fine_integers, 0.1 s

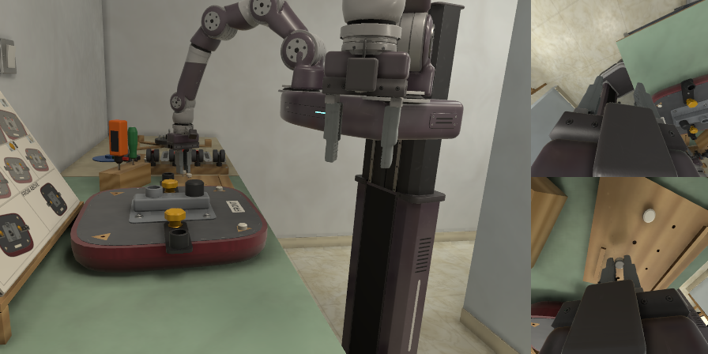R 326 -492 862, 0 -1 -100, -95 -31 1, 17. L 297 403 1074, 0 1 -100, 70 -71 0, 58. Base. Camera 606 806 1156, -40 -89 -23, -92 40 4
32615,-49231,86161,25364,-18386,5,1735,29708,40281,107372,-28989,-11946,-56,5777,0,0,0

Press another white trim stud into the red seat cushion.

36791,-44851,87167,25504,-18319,47,33,29800,40337,107328,-28998,-11949,-40,5777,11,-16,-3
